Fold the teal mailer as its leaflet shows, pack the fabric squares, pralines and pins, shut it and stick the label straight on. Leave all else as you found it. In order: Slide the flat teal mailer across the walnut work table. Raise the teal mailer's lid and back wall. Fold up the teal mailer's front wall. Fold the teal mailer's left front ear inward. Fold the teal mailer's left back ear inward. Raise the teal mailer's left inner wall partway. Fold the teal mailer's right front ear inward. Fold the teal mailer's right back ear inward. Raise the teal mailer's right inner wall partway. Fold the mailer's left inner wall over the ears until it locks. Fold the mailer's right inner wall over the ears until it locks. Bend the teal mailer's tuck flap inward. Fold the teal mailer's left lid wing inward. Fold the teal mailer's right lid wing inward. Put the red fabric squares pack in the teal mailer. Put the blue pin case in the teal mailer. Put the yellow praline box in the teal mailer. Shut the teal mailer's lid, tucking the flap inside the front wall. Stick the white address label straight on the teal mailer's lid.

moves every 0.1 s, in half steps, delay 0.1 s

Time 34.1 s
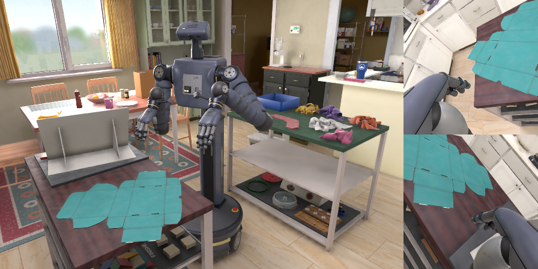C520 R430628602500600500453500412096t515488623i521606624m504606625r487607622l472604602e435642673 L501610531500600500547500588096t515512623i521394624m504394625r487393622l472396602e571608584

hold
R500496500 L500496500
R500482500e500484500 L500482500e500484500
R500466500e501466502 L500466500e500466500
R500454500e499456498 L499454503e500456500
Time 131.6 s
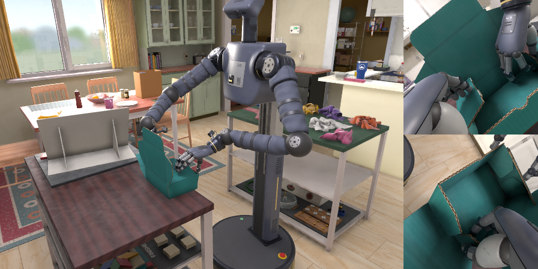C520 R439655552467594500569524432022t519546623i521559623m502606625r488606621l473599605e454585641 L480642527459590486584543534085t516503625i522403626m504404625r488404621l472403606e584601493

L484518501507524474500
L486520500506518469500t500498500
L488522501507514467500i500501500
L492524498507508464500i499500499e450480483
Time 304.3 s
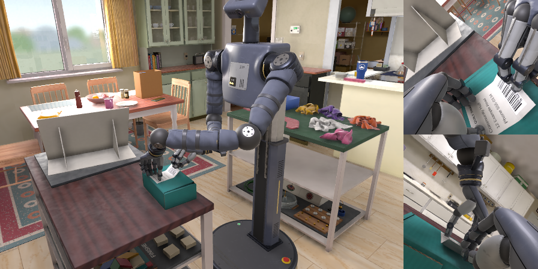C520 R469636527435564459445423467000t514538624i522549625m507550625r490543556l478542551e513622636 L449641516500600499552499414040t515481625i521427625m504425626r488425622l473423609e537591488

R504514499
R503508501 L501514497t500499500
Li500498500
hold
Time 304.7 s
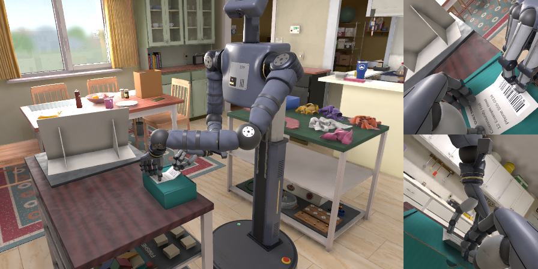C520 R470638527435564459445423467000t514538624i522549625m506550625r490543556l478542551e514622636 L449641516500600499552499414040t515482625i521427625m504426625r488425622l473423609e537591488

hold
R494498494504498492500t501505499i500498499m500498499 Lm499500501
R490494492509496484500t499500500i500499500m500499500 Lt500498500
R490496492513498477500t500498500i500502500m500502500
R493500497517500472500t500497500i500503500m500503500
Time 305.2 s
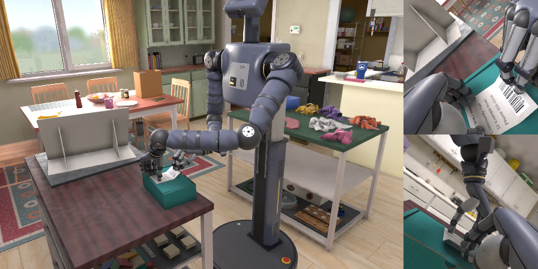C520 R469638527439569460442428463000t514538624i523550625m506550625r490543556l478542551e514622636 L449641516500600499552499414041t514482625i521426625m504426625r488425622l473423609e537591488

R497502499519500471500t500496500i500506501m500505500 Lm500499501
R503502501519500471500t500492500i500510500m500511500r500499502l500499501e497502481 Lt501498499
R504500502519500468500t501492500i500509500r500500504l500498504e477500477 Lt501497499
R506498501519500468500t501491500i501507500r500499504l500499503e465498473
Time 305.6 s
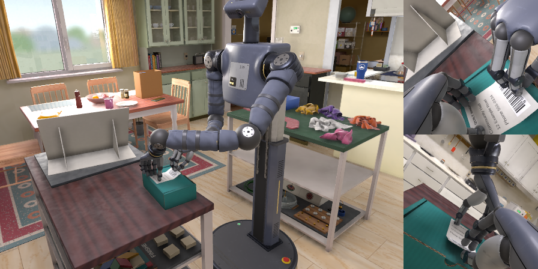C520 R469639527456585471428447455006t514535624i523555625m506555625r490543556l478542551e515622632 L449641516500600499552499414040t515481625i521425625m504426625r488425622l473423609e537591488

R503498501520500469500t501499500r500497504l501499505e457496468 Lt499500500m500498501
R502500499520500472500t500503500r500497504l501499504e457496468
R499500498512500482500r500498504l501499504 Lm500497501
Rr500500502 Lt499502501
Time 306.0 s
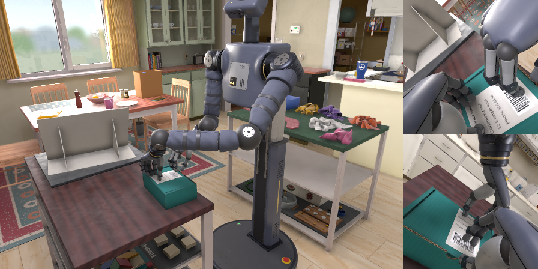C520 R471639528477596485419472449018t515529624i524562625m506562625r490540562l479540557e507621626 L449641516499600500552500414038t515479624i521426625m504427625r488425622l473423609e537591488

Rr500500502l500500502
Li499499500m500496502
Rr500500502 Lt499503501
hold
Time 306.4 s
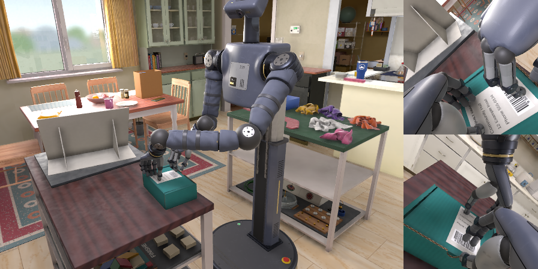C520 R471639528480597486418475448016t515531624i524562625m506562625r490540565l479539560e506621625 L449641516500600499552499415038t515479624i521425625m504427625r488425622l473423609e537591488

R497504499 Lt499504501
R496504498 L502514496t499504500i501501500
Lt499505500m500495502
hold
Lt499505500
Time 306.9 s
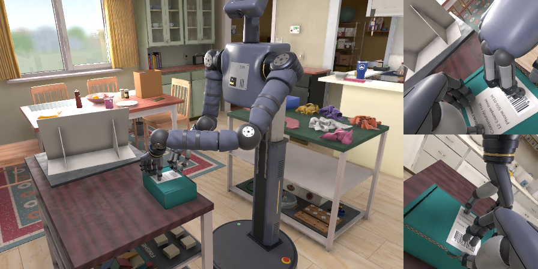C520 R471639528480597486418475448016t515531624i524562625m506562625r490540566l479539560e506621625 L449641516500600499552499414038t515480624i521425625m504427625r488425622l473423609e537591488

hold
R499500503504500495500t500492500i500509500m500509500e486498500 L509502492501498497500
R501500509507500488500t500483500i500517500m500517500e468494500 L521482481502496499500m499494502
R502500513509500484500t500476500i500522500m500524500e469494497 L537476468504490502500t500499500
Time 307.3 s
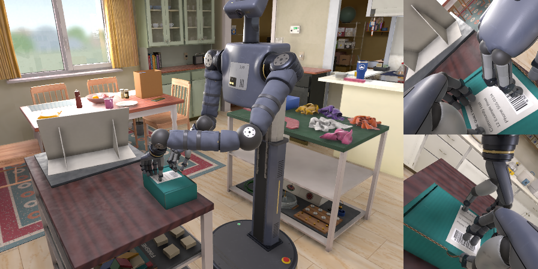C520 R471639528482598488417478448024t515528624i524566625m506566625r490540566l479539560e505621625 L451640515500600500553500415044t515484624i521426625m504423627r488425622l473423609e538591488

R504500514512500485500t500477500i500523500m500523500e483496492 L550484457506486506500t500497500m500502499
R507498514512498485500i500515500e484496491 L562496449509484506500m501504498
R506496513511498483500m500507500e472492495 L565500447510484508500
R503498515511500483500e469492494 L563504446509484506500
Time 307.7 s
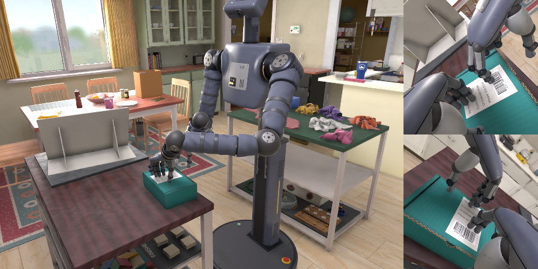C520 R473639532494600496416493446074t515503625i524591626m506592625r490540566l479539560e500620624 L462638505495600504561506421042t515482624i521426625m504424626r488425622l473423609e552593480

R503500515511500483500e483496492 L559506448509484506500m500501500
R503500515511500483500e493498490 L560504450509482506500
R504500514511500483500 L564502448509482506500
R504502509508500487500 L550510459506488506500
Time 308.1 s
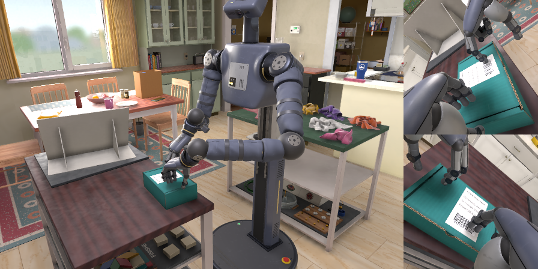C520 R474639535507600504416508446076t515502624i524592626m506592625r490540566l479539560e495619622 L475638494489599510571515431041t515481624i521426625m504425625r488425622l473423609e571595475

R502506503 L523522480
R498510501 L502528496
R497512502 L497530502e495504503
R499512503 L499524503
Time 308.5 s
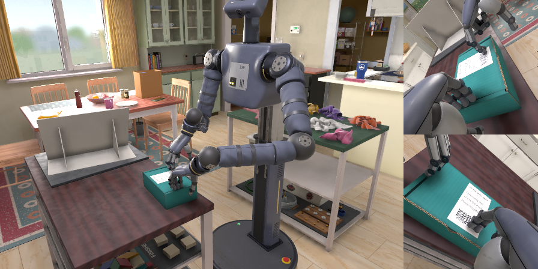C520 R474640536510599506417512446075t515502624i524592626m506591625r490540566l479539560e495619622 L480642490486598512573518434040t515481624i521426625m504426624r488425622l473423609e580595475

L502520499
R489510495
R473508485 L502518499m500498503
R460508476e472490480
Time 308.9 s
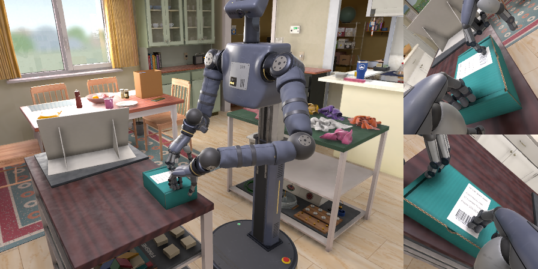C520 R473640536509599506416511446075t515502624i524591626m506591625r490540566l479539560e495619622 L480643490485598512572519434040t515481624i521426625m504427623r488425622l473423609e579595475

R458508473m500502501e456484481
R458508473i500504500e456482481 Lm500496504
R459506475m501502501e469484480
R459506475e478486478 Lm500495504
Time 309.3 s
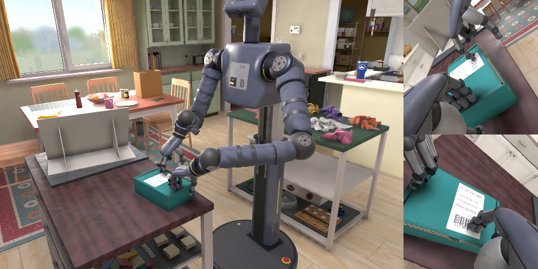C520 R465640530510599506416511446075t515502624i523591626m506591625r490540566l479539560e488616617 L479643490485598512572519434039t515481624i521426625m504428624r488425622l473423609e580595475

R458506473i501503499 Lm500495504
R463506470m501502500 Lm500495504
R473506467m501503500 Lm500495504
R490506463i500499500
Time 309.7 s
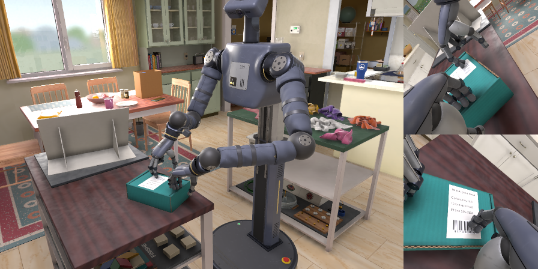C520 R457640525510599506416512446076t515502624i524594625m506591625r490540566l479539560e483613612 L479642490484598512572520434040t515481624i521425625m504426625r488425622l473423609e580595475

R508506458 Lm500495503
R522506468
R533508488
R537508504
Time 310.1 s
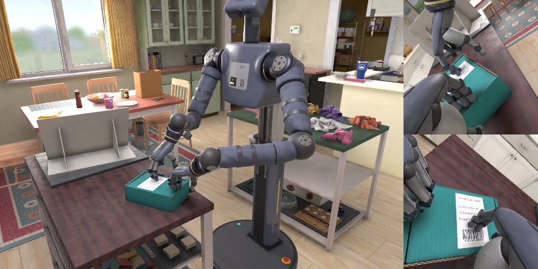C520 R459640518510599506416511446077t515502624i524593625m506594625r490540566l479539560e484611606 L479642490484598512572520434041t515481624i521426625m504425626r488425622l473423609e580595475

R540508517
R542510523m500498501
R541510525m500497501
R539510527m500496501
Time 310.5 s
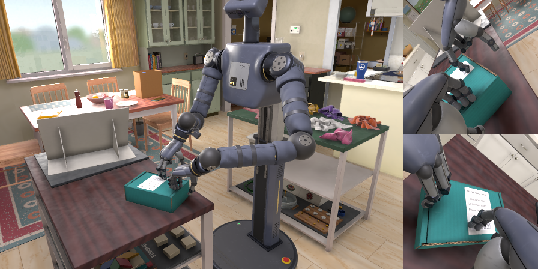C520 R468640521509599505416511446078t515502624i524593625m507597625r490540566l479539560e488614608 L479642490484598512572520434041t515481624i521426625m504425626r488425622l473423609e580595475

R538510525m500494501
R538508525e513510523
R538510528m500494500 L503522501498500494500m500497502
R524510532m499495500 Lm499500501
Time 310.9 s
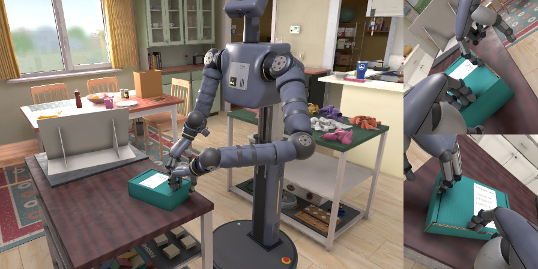C520 R476640527509599505416511446077t515502624i524593625m507595626r490540566l479539560e492616613 L479642491484598512572520434043t515481624i521426625m504421626r488425622l473423609e580595475

R501510538m499494500
R486510533 Li499501500m499505500
Rm498495500 L501520497m499507500
Rm500501500 Lm499508500
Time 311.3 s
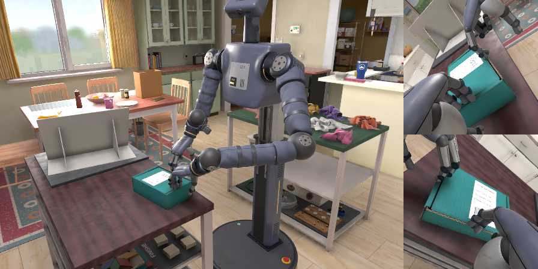C520 R477641534509599505417511446075t515502624i525594625m507589625r490540566l479539560e493618620 L480643491484598513572520434044t515481624i521425625m504419626r488425622l473423609e580595475

Ri498498501m500503500 Li500501501m500509500
Ri498497501 Lm500509500
Rm500502500 Lm500510499
Ri498496501 Lm500511498
Lm500512498
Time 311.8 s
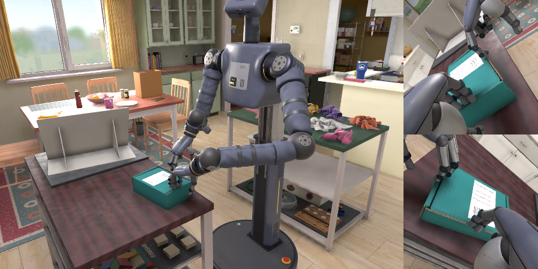C520 R477641534510599505417511446077t515502624i524594625m506592625r490540566l479539560e493618620 L479642491484598513572520434042t515481624i521427626m504421627r488425622l473423609e580595475

R493494507503498498500 L507504488i500499500m500512498
R489464519503494498500i498496500 L515474480m500511498
R480444535502488499500i499498500 L525452466m500507498
R475450556502480499500i501501500 L540450452m500497500
